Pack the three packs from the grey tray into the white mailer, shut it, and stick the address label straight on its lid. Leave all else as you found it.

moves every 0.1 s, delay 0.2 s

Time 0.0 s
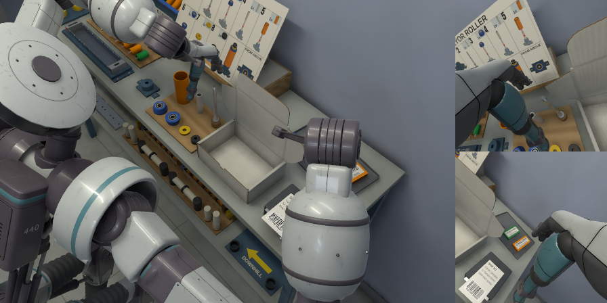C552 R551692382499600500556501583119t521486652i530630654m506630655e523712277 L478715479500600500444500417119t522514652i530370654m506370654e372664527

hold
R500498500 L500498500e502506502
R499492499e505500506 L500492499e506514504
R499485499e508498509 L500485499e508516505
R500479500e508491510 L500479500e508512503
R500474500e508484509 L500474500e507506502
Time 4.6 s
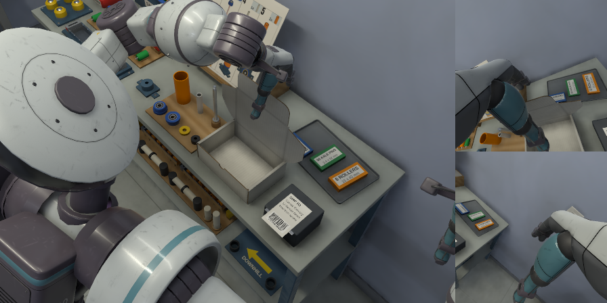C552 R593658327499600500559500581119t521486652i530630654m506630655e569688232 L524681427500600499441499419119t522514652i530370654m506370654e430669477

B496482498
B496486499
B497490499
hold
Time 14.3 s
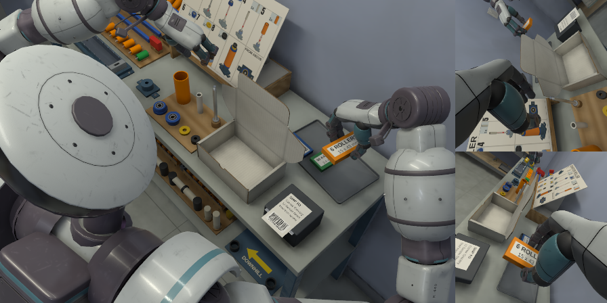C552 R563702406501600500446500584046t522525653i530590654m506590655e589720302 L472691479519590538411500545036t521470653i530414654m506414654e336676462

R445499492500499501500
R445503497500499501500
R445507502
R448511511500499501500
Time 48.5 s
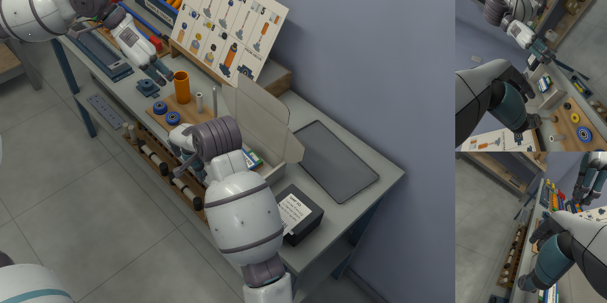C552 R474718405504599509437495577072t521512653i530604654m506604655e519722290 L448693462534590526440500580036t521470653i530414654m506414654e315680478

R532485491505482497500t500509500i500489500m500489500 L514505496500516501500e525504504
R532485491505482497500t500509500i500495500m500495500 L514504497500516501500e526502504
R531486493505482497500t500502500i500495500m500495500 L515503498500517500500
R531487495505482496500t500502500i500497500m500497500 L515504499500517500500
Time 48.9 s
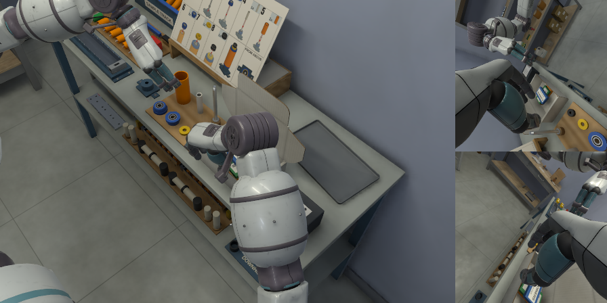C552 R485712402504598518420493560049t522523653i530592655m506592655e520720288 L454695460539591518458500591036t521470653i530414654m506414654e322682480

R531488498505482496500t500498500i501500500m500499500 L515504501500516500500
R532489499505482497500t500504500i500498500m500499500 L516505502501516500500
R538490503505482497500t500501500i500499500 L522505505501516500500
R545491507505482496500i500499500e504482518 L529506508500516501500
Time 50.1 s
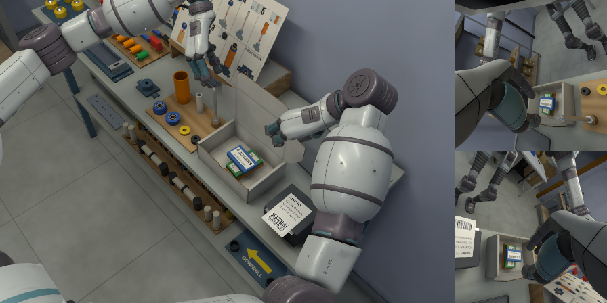C552 R536702412492591541401497486036t521530653i530585655m506586655e527692305 L486701471541590488526501597036t521470653i530414654m506414654e375683476

L500499500501500500500
hold
hold
hold
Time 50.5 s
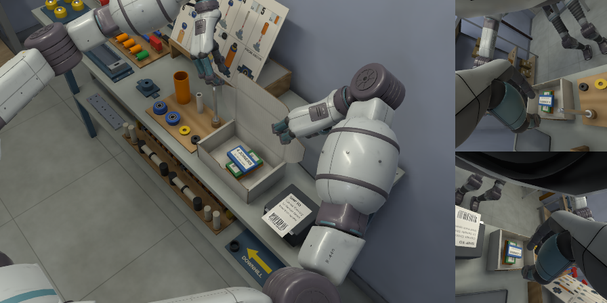C552 R539701414492590542401499483036t521529653i530586655m506586655e527688306 L488701472541591488528500596036t521470653i530414654m506414654e378682475

hold
hold
R501500500
hold
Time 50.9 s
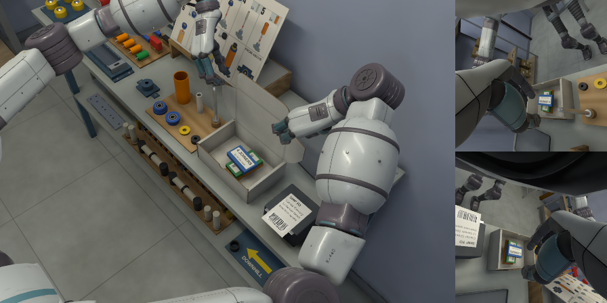C552 R539702414493590542401500483036t521529653i530586655m506586655e527688306 L488701472541591489528500596036t521470653i530414654m506414654e378682475

L500500500
hold
hold
R499509504 L504510499
R498519509500501500500 L509520497500499500500
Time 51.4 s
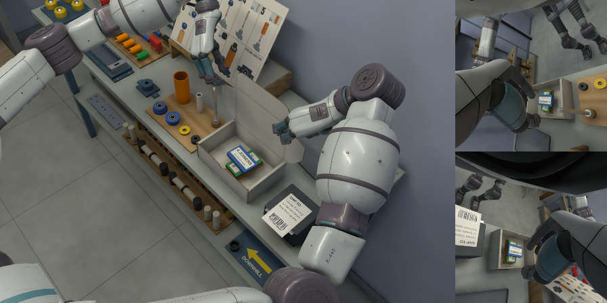C552 R539702414493590542401500483036t521529653i530586655m506586655e527688306 L488701472541591489528499596036t521470653i530414654m506414654e378682475

R498527513 L513527496
R499527513500502500500 L513527497500498500500e504511497
R498522510500506500500 L510522496500494500500e497509500
R496512506500511500500 L506513495500489499500
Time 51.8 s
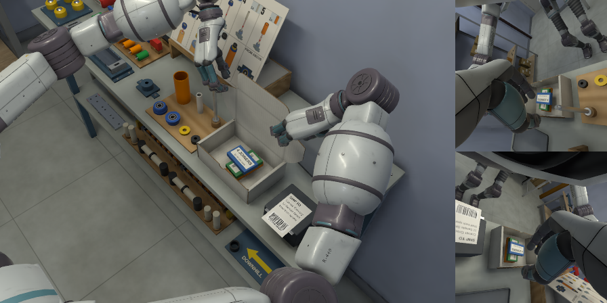C552 R538708417493591542401500484036t521529653i530586655m506586655e526692308 L491708471541591489527499596036t521470653i530414654m506414654e380686474

R494505503501515500500e502507481 L503505493500485499500
R493503502501518500500 L501503493500483499500
R494502501501518500500 L500501493499482500500
R494503500500518500500 L500502494499482500500
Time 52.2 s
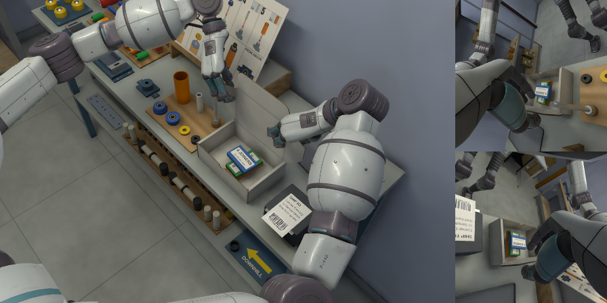C552 R537715421499591542400499499036t521529653i530586655m506586655e526696305 L495715469542591495513499599036t521470653i530414654m506414654e377689474

R495500500501518500500 L499501495500482499500
R494499500501518500500 L498500494500481499500
R493499499501518500500t500501500 L498499493499481499500e478500505
R493499500501518500500m499500500e502500480 L499499493499482499500t501499501e480497505
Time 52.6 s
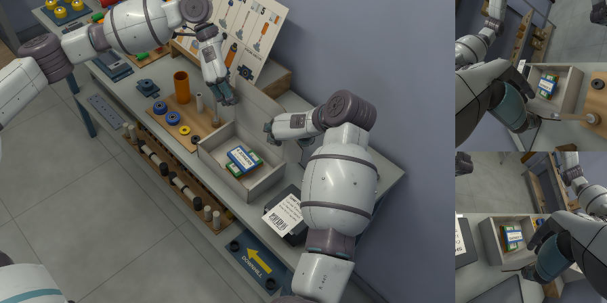C552 R535716421511591541403500526037t521529653i530586655m506586655e527699296 L495716467542591506487499599036t521471653i530414654m506414654e368692476

R494500500501518501500 L500499494500482499500m499499500
R494500501501518501500t502503500 L500500494500482500500t502497500
R494500501501518500500m499501500 L500500494500482500500t502496500
R493499501500518500500t503504499 L499500494500482499500t503496499
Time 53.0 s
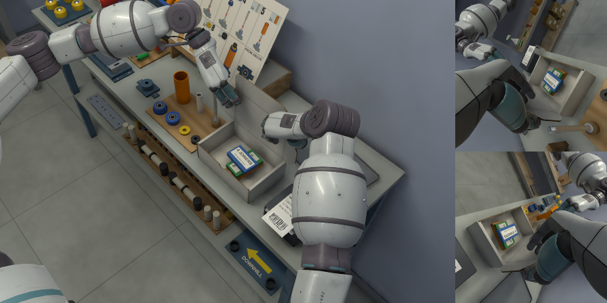C552 R533716421521591536414500550038t520528653i530586655m506586654e527700288 L494715465539591517460500592038t520473654i530414654m506414654e360691478

R493499499500518500500 L499500494500482499500
R493499499501516500500 L498499494500483499500t503497499
R495500499501513500500t503502500 L498499495500487499500t503497500
R496500499500509500500t504502500 L499500496500491500500e495495501
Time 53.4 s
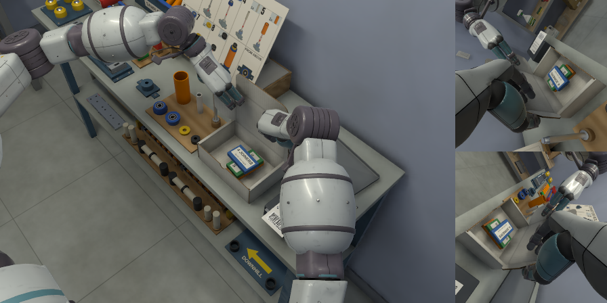C552 R531716421530591529430500571036t520530653i530586655m505586654e527700283 L494715463533590527438500578036t520470653i530414654m506413654e355690479

Lt504498500
hold
Rm500500501 Lm500501500
R500500500501501500500
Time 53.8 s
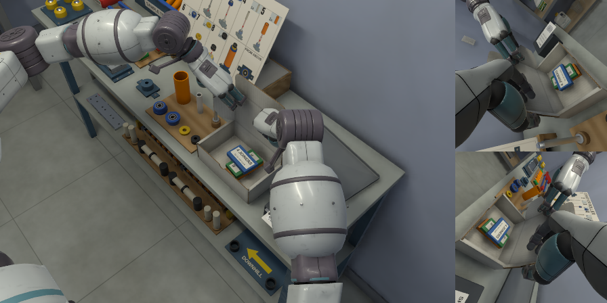C552 R529716420534591525440500580036t521530653i530586655m505587654e527699281 L493715461529590531427500569035t520469653i530414654m506413654e353688480

hold
Rm500499500
Rt501500500i500498500m500497499 L499500499499499499500t501499500i500501500m500502500
R497499500502500502500i500495500m500493499 L499499497498499497500t500499500i500504500m500505500
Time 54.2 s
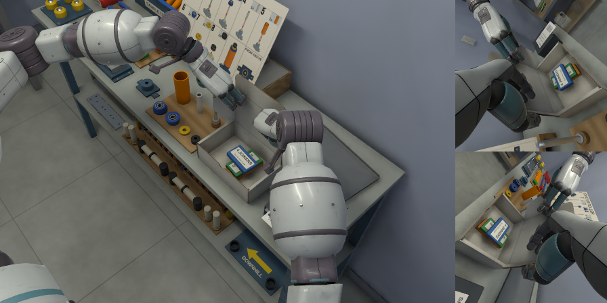C552 R529716420534591526441499580036t522530653i530586655m506587655e527700281 L493715461529590531428500569035t522470653i530414654m506413655e353688480

R494499499505500504500t500499500 L499499495496500496500m500505500
R492499499507500505500i500495500m500495500 L499499493494500494500t500499500i500504500m500505500
R492499499507500505500i500495500m500495500e498506488 L498498492494500494500i500504500m500505500
R492499500506500504500t500502500i500495500m500495500 L498498492495500494500i500504500m500505500
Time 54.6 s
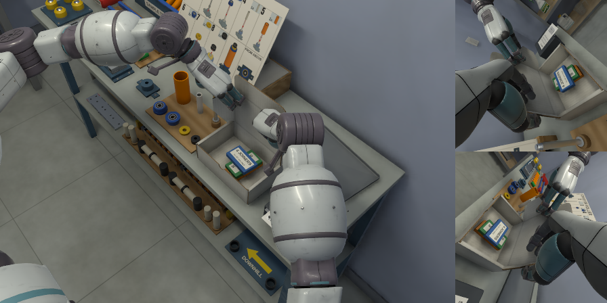C552 R528716420531591529441495580034t521528653i530582655m506581654e527701279 L493715460532590528427504569034t521471654i530417654m506417655e351689480

R494498500505500504500i500495500m500495500 L499498494495500495500i500505500m500505500
R495499500503500503500i500495500m500495500 L500499496497500497500i500505500m500505500
R498500500502500501500i500495500m500495500 Li500505500m500505500
Ri500495500m500495500 Li500505500m500505500
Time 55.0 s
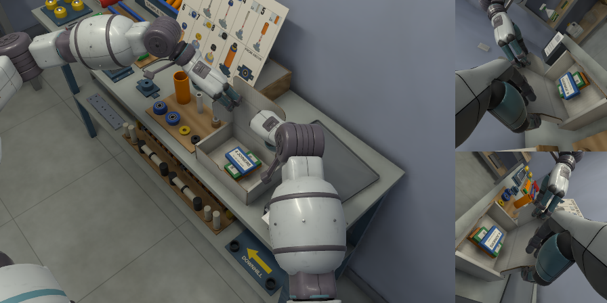C552 R525715420525590537441484579031t520525654i530576655m506576654e526703275 L493714457540589521428516568030t521473654i530422655m506423655e347693479

Ri500494500m500495500 Li500505500m500505500
Ri500494500m500495500 Li500505500m500505500
Ri500494500m500495500 Li500505500m500506500
Rt501509499i500498499m500500499 Li500505500m500505500
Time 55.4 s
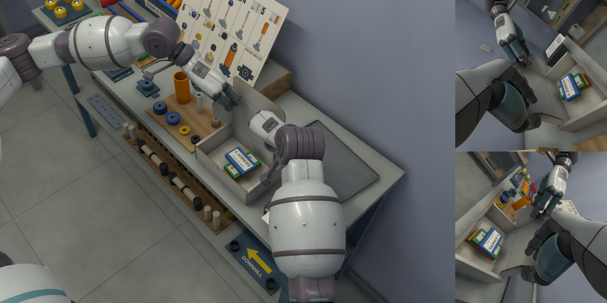C552 R524715420525589538441482579024t520526654i530570655m506570655e526704274 L493714457541589521428517568024t521473654i530428655m506429655e347693479

Rt502513498i500497498m500500499 Lt500493499i500501499m500501499
Rt502517497i500496497m500499498 Lt501489498i500502499m500500499
Lt501485497i500504498m500501498
Rt501511498i500496499m500497499 Lt502484497i500505498m500502499
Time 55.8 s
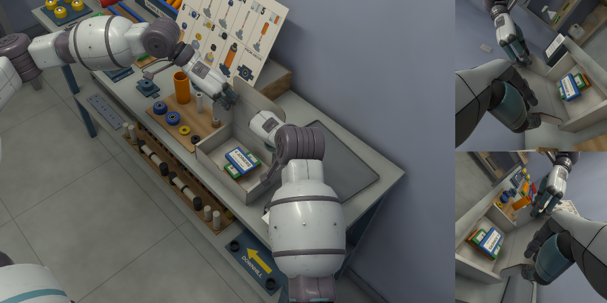C552 R524715420525589538441482579016t521530653i530565654m506567654e526704274 L493714457541589521428517568018t521472654i530433655m506435655e347693479

Rm500497500 Lm500502499
Rt500507499i500497500 Lt501490498i500503499m500503500
Rt500507499i500497500m500497500 Li500503500
Rt500508498i500496499
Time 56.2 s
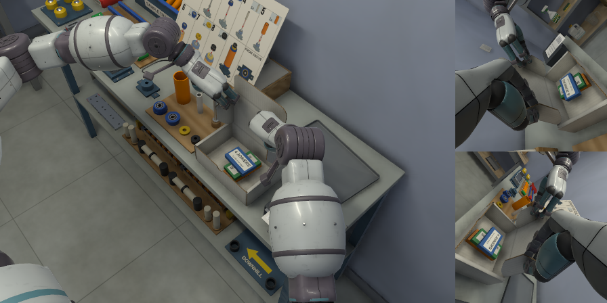C552 R524715420525589538441482579002t522540652i530560652m506564653e526704274 L493714457541589520428517568003t522460652i530438652m506436653e347693479

Rt501508498i499495499m500496499 L500500500t500492498i500503500m500504499
Rt501509498 Lt500493499i500502500
Rm501496499 Lt500494499i500501500m500503499
Rt501510498i500495498m501496499
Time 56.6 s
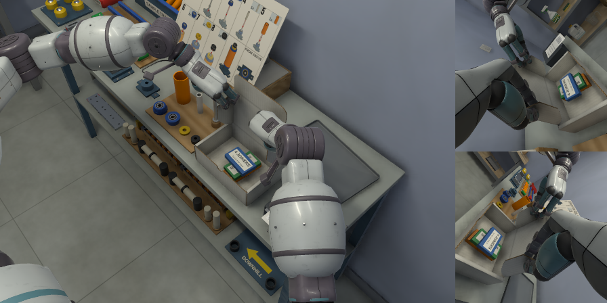C552 R524715420525589538441482579000t522540652i530559653m505563653e526704274 L493714457541589521429517568001t522459652i530440653m506437654e347693479

Lt500493499i500502500m500504499
Rt501511497m500495498
hold
Lt500491498i500503499m501505498
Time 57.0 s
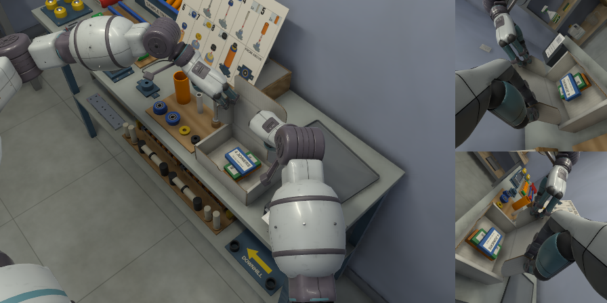C552 R524715420525589538441482579000t522540653i530558653m506562654e526704274 L493715457541589521429517568000t522459653i530440654m505437655e347694479

Lt501490497i500504499
Lt501489496i499505498m501506497
L501500499
Lt501487497i499506498
hold
